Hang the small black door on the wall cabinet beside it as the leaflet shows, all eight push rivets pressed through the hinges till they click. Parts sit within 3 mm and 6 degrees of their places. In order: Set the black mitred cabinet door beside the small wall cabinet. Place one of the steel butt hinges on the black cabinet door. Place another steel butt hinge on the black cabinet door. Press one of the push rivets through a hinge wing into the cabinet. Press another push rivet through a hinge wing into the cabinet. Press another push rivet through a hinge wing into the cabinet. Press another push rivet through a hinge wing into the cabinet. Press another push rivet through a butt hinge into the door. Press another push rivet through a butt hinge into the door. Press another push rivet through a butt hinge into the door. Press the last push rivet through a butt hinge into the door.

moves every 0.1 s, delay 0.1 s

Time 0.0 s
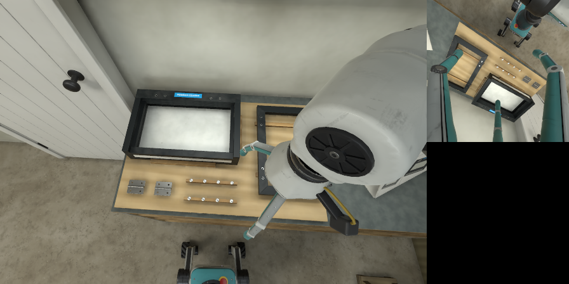C567 R525612267500600500400500500175t500404700i583548700m417548700e593572218

R499499499
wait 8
R499500499
R502503502500499500500t500501501i498499501m502499501
R506507506500497500500t500510503i488493504m512493504
R514515514500490500500t500502500i499499500m501499500
R521522520500480500500t500505501i494496502m506496502
R525527524500469500500t500516503i479488504m521488504
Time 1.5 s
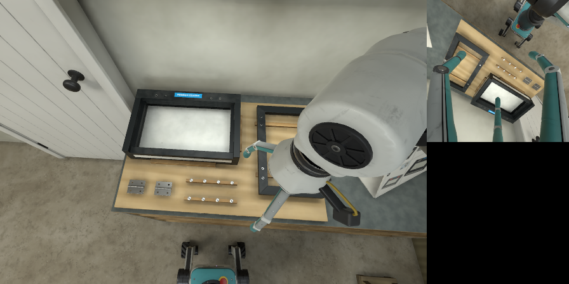C567 R528615270500600500400500494168t500409701i578545701m422545701e595573220

R526528525500460500500t500501500i498499500m502499500e527529525
R525527524501455500500t500507501i490495501m510495501e527531526
R525526524501453500500t500488496i516510495m484510495e525531525
R525525523501452499500i512507496m488507496e523530523
R524525523501452499500e521530521
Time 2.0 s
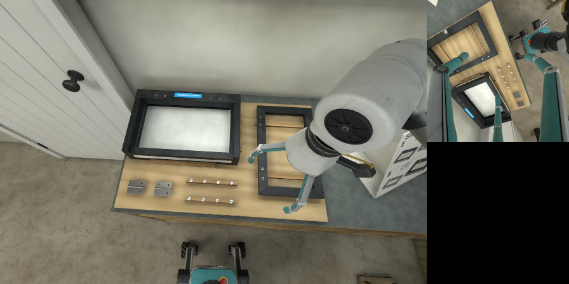C567 R538627280499600500419499441158t500412701i573542702m427542702e604583228

R524526523501452499500
R524526524500452500500
R524525524500452500500
R524525523500452500500e514521508
R524525523501451500500
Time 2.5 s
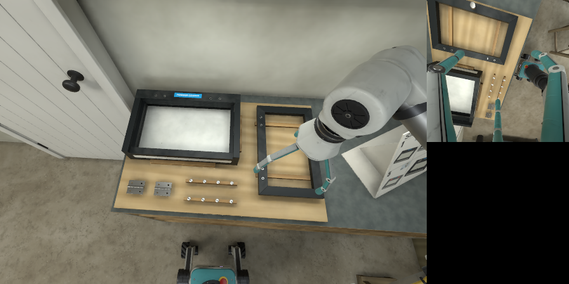C567 R548637290499600499474499404172t500408699i580546700m420546700e612594235

R524526523501451500500e512517503
R524526523501451500500e511516503
R524526524501452499500
R523526524501452499500
R523527523501452500500
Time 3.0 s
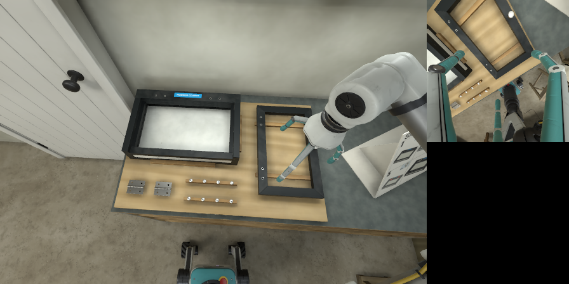C567 R558648300500600500540500408172t500408699i580546700m420546700e616601237

R522528523500451500500
R522528523500451500500e509524511
R520529523501451500500e508524511
R519531524501452500500e508525511
R518534525501456500500
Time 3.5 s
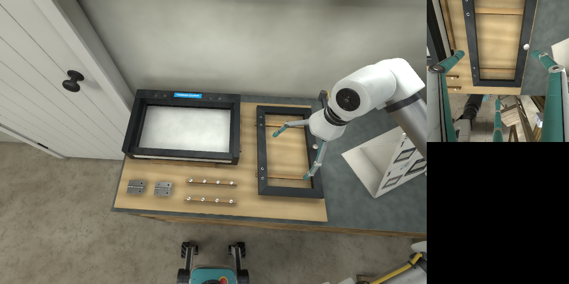C567 R567660310499600499589500454172t500408699i580546700m420546700e619609241

R517537526501463500500
R514537524501474499500
R509534521501485499500
R505526515
R502517509
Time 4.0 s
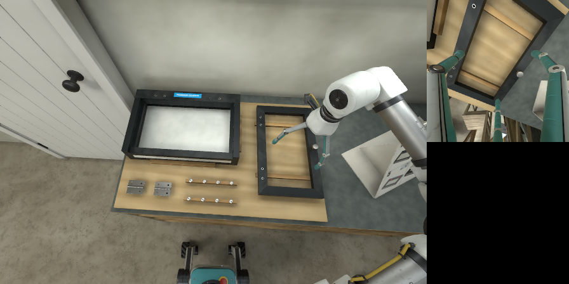C567 R573675320500600500600500493172t500408699i580546700m420546700e620616245

R500509505
hold
hold
hold
hold
hold
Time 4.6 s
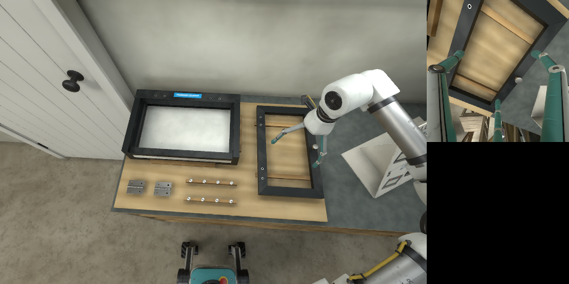C567 R574679322500600500600500494172t500408699i580546700m420546700e620617246

hold
hold
R498497498
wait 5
Re497493499
Re494483496
Re491476494
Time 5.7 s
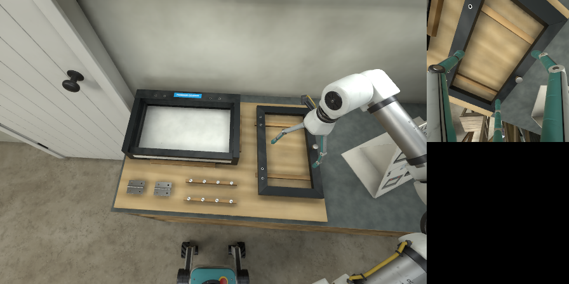C567 R573678322500600500600500494172t500408699i580546700m420546700e620616246

R499498498500500500500e489473493
Re488473493
R499499499e487473493
Re485472493
Re487478495
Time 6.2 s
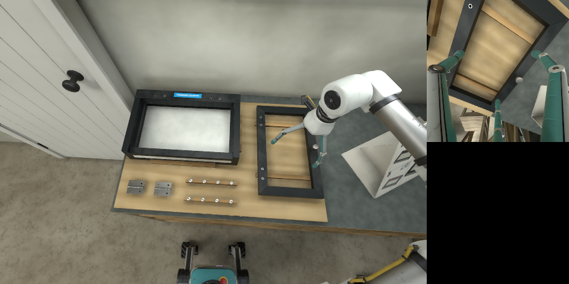C567 R573678322500600500600500495172t500408699i580546700m420546700e615605243

hold
hold
hold
hold
R499498499
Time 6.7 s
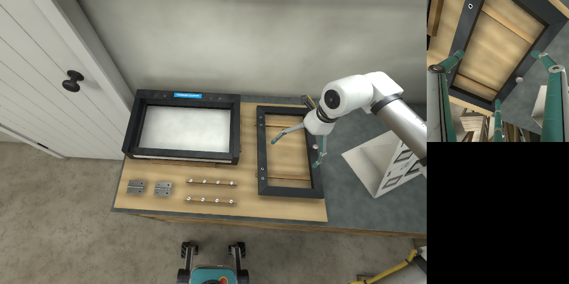C567 R573678322500600500600500494172t500408699i580546700m420546700e612599241

hold
R500498499
R502498498 B500501502
R506498496500501500500 B500502504
R510499494500502500500 B501502507
R515499491500503500500 B501503510
R520499489500503500500 B501504512
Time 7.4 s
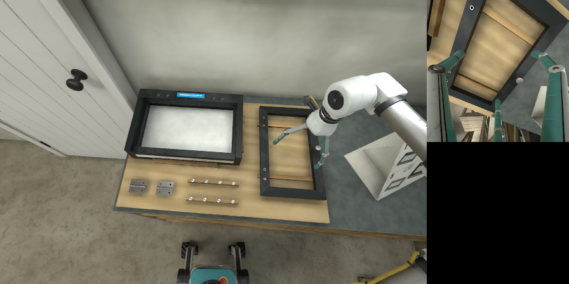C567 R576678321500600500600500493172t500408699i580546700m420546700e613600239

R525498486500504500500 B501506514
R528498484500504500500 B501506517
R532499482500505500500 B501507519
R535499480500505499500 B501507520
R537499478500506500500 B501508521
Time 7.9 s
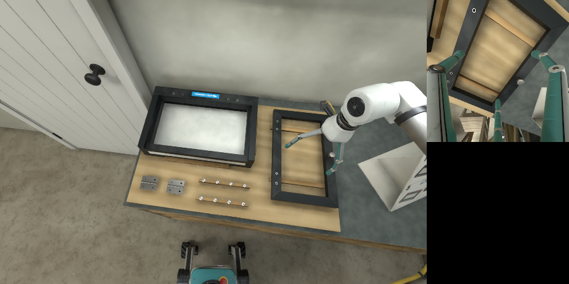C567 R587678316499600500599501487172t500408699i580546700m420546700e620603232

R538498476500506499500 B501508522
R539499475500506500500 B502508523
R540499474499506499500 B502508523
R539499474499506500500 B501508523
R538498473499506499500 B501508522
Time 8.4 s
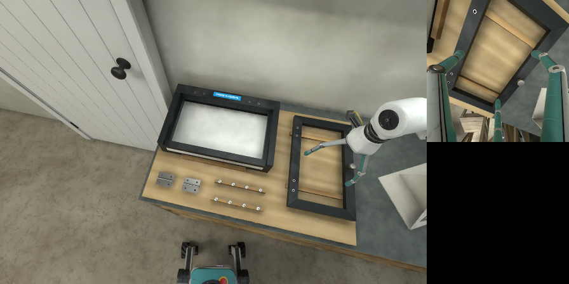C567 R603678307499600500598501479172t500408699i580546700m420546700e628609220

R536498473500506499500 B501507521
R534499474500505499500 B501507520
R531499475500505500500 B501507519
R528499477499505500500 B501506517
R524499480 B501505515
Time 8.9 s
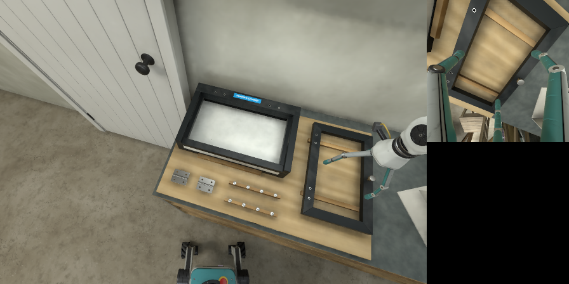C567 R617678297499600501596501472172t500408699i580546700m420546700e635619209

R521499482499504499500 B501504512
R516499485 B501503510
R512499488 B501503507
R508499491500501500500 B500502504
R503498495500501500500
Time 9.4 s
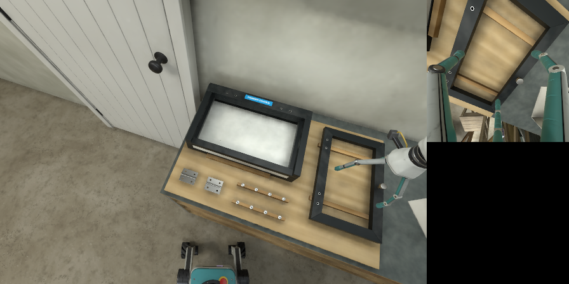C567 R625678291500600500595500468172t500408699i580546700m420546700e638627205

R501498496
hold
hold
hold
hold
Re497488496
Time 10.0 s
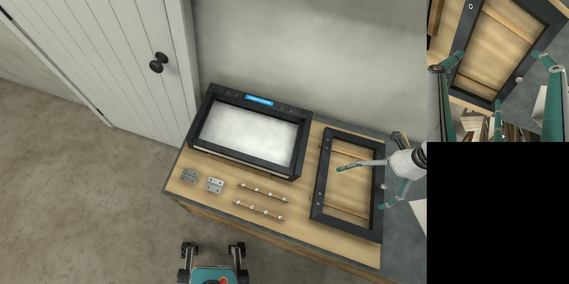C567 R626678290500600500594500467172t500408699i580546700m420546700e638629205

Re492473494
Re487460491
Re483454491
Re480452493
Re477451495
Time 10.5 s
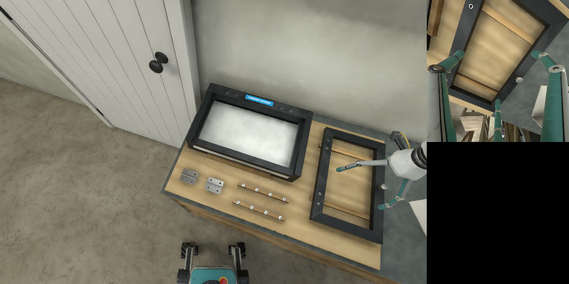C567 R626678290500600499594500467172t500408699i580546700m420546700e635618202

Re474452498
Re471453501
Re469454505
Re467456508
Re465458511
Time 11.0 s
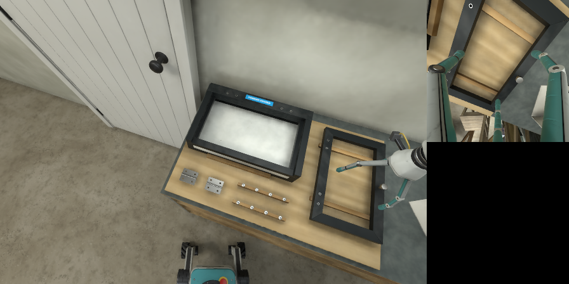C567 R626678290500600499594500467172t500408699i580546700m420546700e623597200

Re466463513
hold
Re488489508
hold
hold
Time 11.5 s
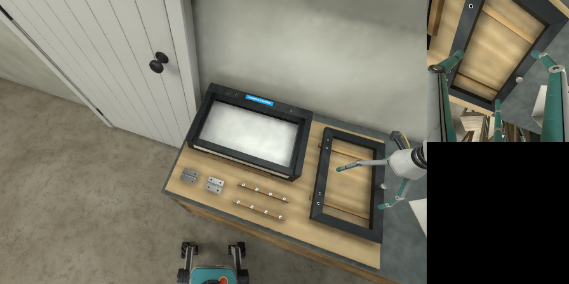C567 R626678290500600500594500467172t500408699i580546700m420546700e612583203

hold
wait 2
R501499497 B500500501
R502499496 B500501503
R505499494500501500500 B500502504
R506498492 B501502505
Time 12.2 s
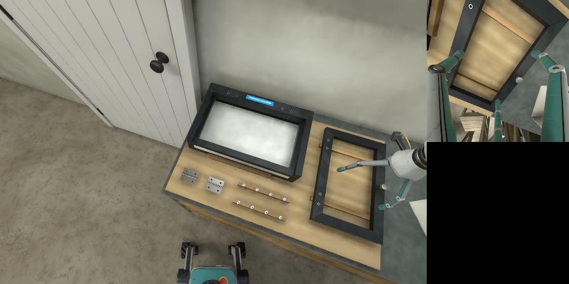C567 R627678290499600500594500467172t500408699i580546700m420546700e611583203

R509498490500502500500 B501503507
R511498489500502500500 B500503508
R513498486500503500500 B500503510
R515498484500503500500 B501504511
R518499482500503500500 B501505512
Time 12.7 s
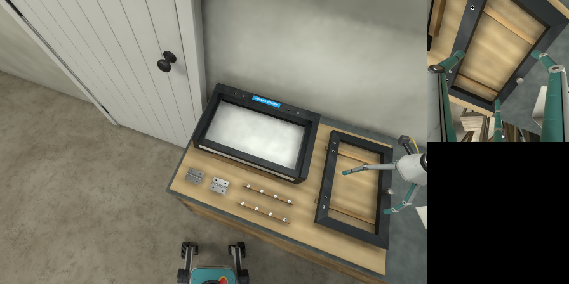C567 R631678286499600500594501465172t500408699i580546700m420546700e612584200

R519499480500504499500 B501505514
R521498477500504499500 B501505515
R523498476500504499500e504505488 B501506516
R524499474500505500500e504505487 B501506517
R525498472500505500500 B502506518
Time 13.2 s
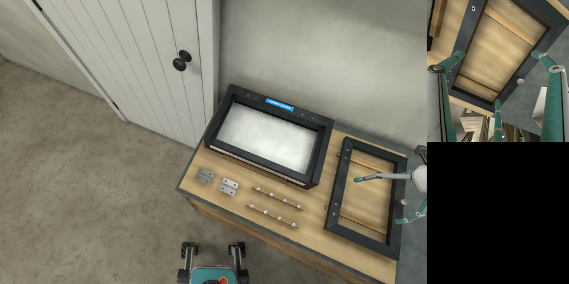C567 R639678279499600500592501460172t500408699i580546700m420546700e613585193

R526498470500505500500 B502507519
R528499468500505500500 B501507520
R528498466500506499500 B501508521
R529498464500506499500 B502508522
R529499464499506499500 B502508522
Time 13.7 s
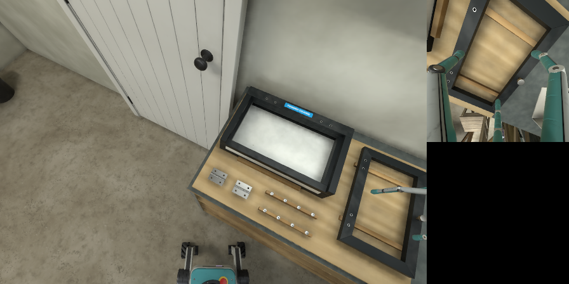C567 R650678267499600501588501453172t500408699i580546700m420546700e614587185

R529498462499506500500 B501508523
R529499460500506500500 B501508524
R529498458500507500500 B502508524
R528499458500507500500e501506484 B502509524
R529499457499507500500 B502509524
